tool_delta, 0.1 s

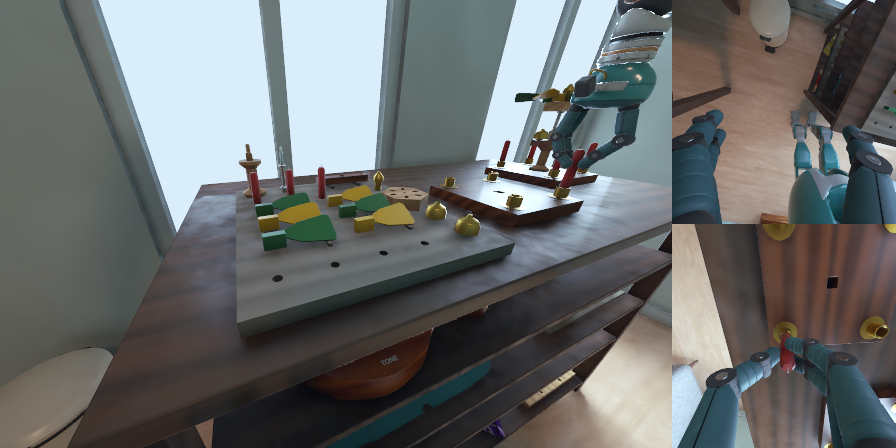R 453 69 430, 1 100 3, -37 -2 93, 4, tips 0 -11 145, 12 9 146, -12 10 146. L -413 -129 74, 0 100 0, 82 0 57, 126, tips 0 75 145, 12 -74 147, -12 -74 147. Base. Head -35 25. Camera 170, 0 42 91, 100 0 0

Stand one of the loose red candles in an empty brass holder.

R500500502500500500496t500507497i500495498m500495498 B500500500 E501500
